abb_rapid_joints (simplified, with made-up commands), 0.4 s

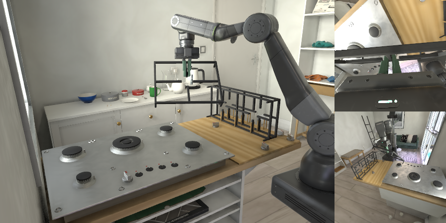R joints -28 43 33 11 110 51, 600 255 338, -18 11 -98, -34 -94 -4, 9. Torso joints 459. Base. Camera -428 799 519, 88 -37 -30, -40 -92 -4
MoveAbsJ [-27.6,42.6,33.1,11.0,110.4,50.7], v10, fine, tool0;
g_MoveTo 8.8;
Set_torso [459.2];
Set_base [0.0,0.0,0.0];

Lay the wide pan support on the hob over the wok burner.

MoveAbsJ [-29.3,48.5,29.9,25.8,106.9,75.3], v300, fine, tool0;
g_MoveTo 0.0;
